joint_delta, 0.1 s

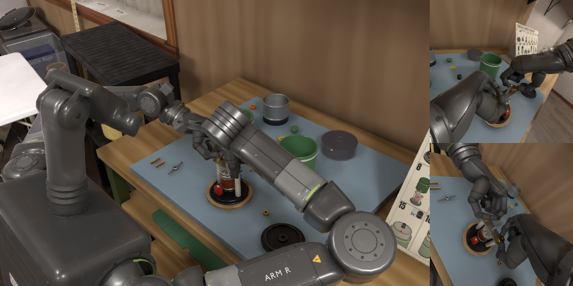R joints 112 33 -69 122 -102 90 -120, 438 -34 110, 0 0 -100, 88 48 0, 4, tips 15 34 106, 20 61 109, 6 45 70, -10 41 62, -22 41 56. L joints 101 56 -76 122 103 -38 59, 433 21 114, -34 -75 -58, -91 42 -1, 0, tips 20 -41 104, 19 -53 105, 7 -43 69, -10 -41 61, -22 -40 56. Torso joints 149. Base. Camera -84 -587 745, 52 62 -59, 74 -67 -6

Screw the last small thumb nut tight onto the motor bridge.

R500500500500500500500496t505507496i499492496m500500499r500500500l501500499 L495501496503497501501501t498501501i500500502m500500500r500500500l500500500 B500500500
